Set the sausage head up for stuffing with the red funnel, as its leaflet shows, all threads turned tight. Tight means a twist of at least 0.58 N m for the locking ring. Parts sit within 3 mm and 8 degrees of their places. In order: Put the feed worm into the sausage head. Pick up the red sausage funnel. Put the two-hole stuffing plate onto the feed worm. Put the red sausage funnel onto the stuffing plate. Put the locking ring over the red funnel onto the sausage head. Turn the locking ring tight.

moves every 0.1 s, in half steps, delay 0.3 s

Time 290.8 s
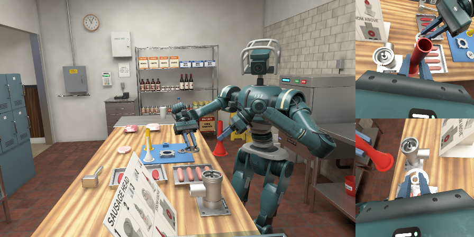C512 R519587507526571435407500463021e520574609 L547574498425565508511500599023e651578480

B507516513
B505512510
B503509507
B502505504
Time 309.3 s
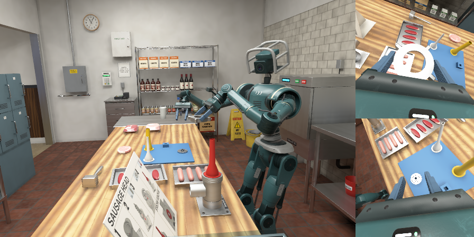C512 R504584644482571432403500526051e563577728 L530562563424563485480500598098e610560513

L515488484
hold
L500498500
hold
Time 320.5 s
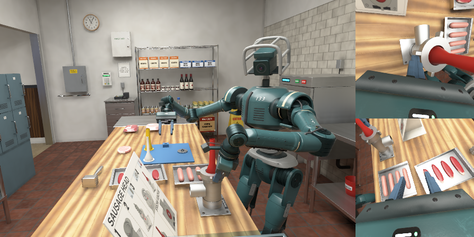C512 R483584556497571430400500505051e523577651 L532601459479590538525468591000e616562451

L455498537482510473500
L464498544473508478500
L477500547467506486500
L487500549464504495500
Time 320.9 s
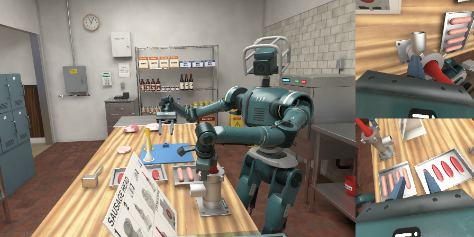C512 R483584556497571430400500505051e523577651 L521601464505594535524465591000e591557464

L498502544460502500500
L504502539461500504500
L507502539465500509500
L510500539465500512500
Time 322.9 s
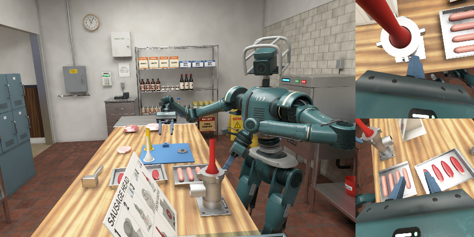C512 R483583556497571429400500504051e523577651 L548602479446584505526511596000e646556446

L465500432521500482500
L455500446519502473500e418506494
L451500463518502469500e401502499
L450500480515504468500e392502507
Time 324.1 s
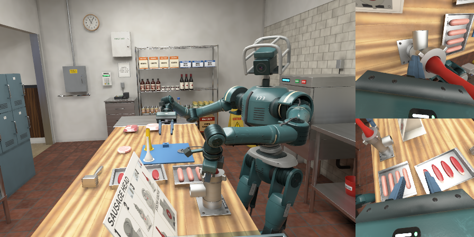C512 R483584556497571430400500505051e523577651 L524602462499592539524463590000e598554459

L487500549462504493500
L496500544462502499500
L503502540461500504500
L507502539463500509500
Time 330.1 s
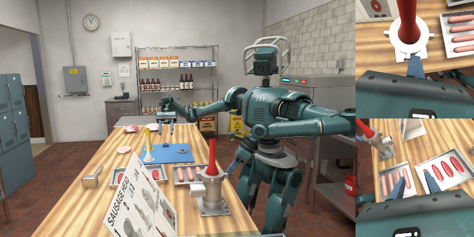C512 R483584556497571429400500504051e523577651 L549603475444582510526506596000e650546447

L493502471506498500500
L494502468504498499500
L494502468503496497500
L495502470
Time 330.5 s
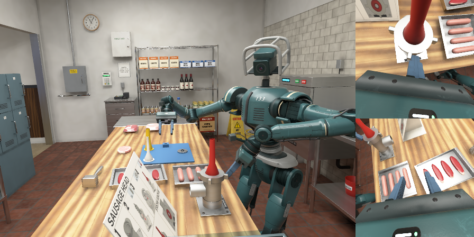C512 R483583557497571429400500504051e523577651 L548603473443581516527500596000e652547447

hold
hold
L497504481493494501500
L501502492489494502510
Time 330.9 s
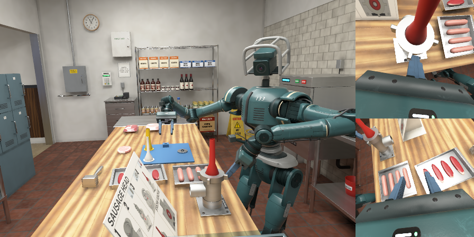C512 R483583557497571429400500505051e523577651 L548603472445581519528496596000e651547447

L507492496490494504508
L513480497494496505520
L522454489498496507500
L529432485501498510534
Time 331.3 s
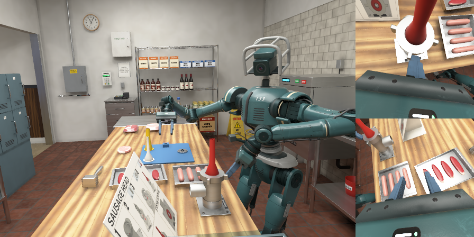C512 R482584556497571429400500504051e523577651 L549603473443581515527501596005e652547447

L536422487503498513500
L539418490506500513540
L537422491505500512538
L532430491505500512535
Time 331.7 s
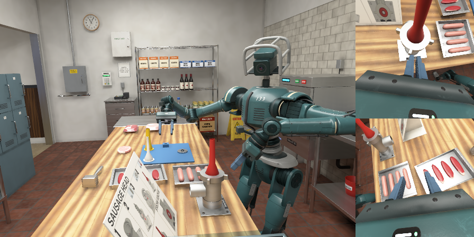C512 R483583556497571429400500504051e523577651 L554592471439577515526502597011e660548448

L525448492505500509500
L517466495
L507482499501500502500
hold
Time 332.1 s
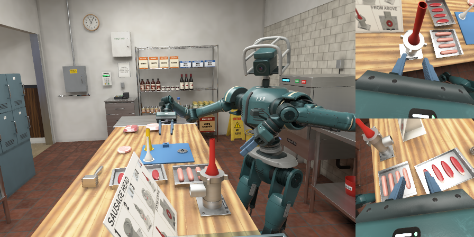C512 R483583556497571429400500504051e523577651 L562576469431571518525501597047e672551453

hold
hold
hold
hold
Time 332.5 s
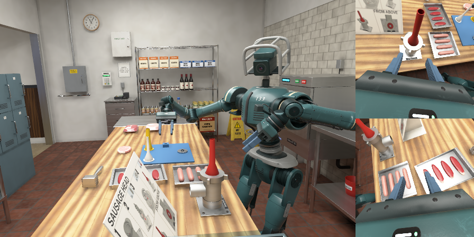C512 R483584556497571429400500504051e523577651 L563572468431570518525500597060e674552454

hold
hold
hold
hold
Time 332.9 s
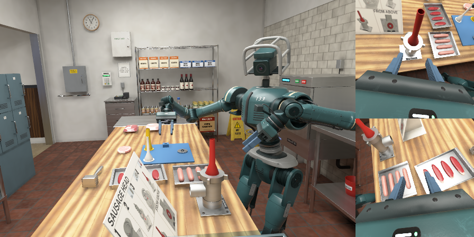C512 R483584556497571429400500504051e523577651 L563573468431570518525500597060e674551454

hold
hold
hold
hold
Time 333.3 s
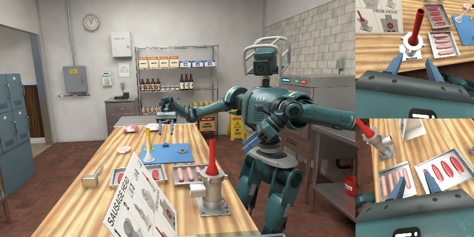C512 R483584556497571429400500504051e523577651 L563573468431570518525500597060e674551454

done
